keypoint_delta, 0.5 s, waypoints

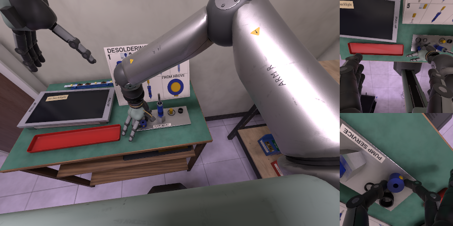R -133 544 334, -1 100 0, -59 0 -80, 28, tips 0 -25 144, 23 101 131, 0 21 146, -23 100 131. L -305 209 338, 0 100 0, 99 0 12, 126, tips 0 76 145, 23 -74 147, 0 -74 147, -23 -74 147. Camera 580, 0 81 59, 100 0 0

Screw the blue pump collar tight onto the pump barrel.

R505455503491499488510500515t500513497i500488509m500482494r500488508 L500500500500500500500500500
